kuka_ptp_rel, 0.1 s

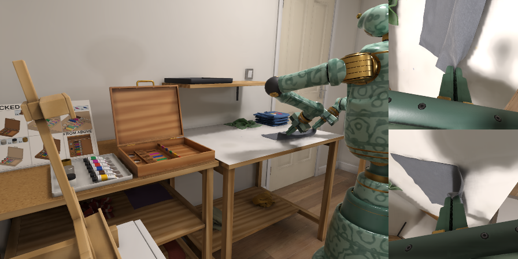R joints 74 63 -104 118 53 -25 -19, 443 -173 65, 42 58 -70, -86 0 -51, 2. L joints 85 22 -119 120 53 -102 58, 445 78 63, 67 1 -74, -74 0 -67, 3. Torso joints 334. Base. Camera -409 1245 397, 83 -51 -23, -52 -85 0

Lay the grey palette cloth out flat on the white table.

R: PTP_REL {A1 -1.57, A2 0.33, A3 0.63, A4 0.41, A5 -2.03, A6 0.05, A7 1.05}
R: GRIP(3.5)
L: PTP_REL {A1 -0.79, A2 -0.23, A3 -0.33, A4 0.25, A5 -0.38, A6 -0.93, A7 0.97}
L: GRIP(3.2)
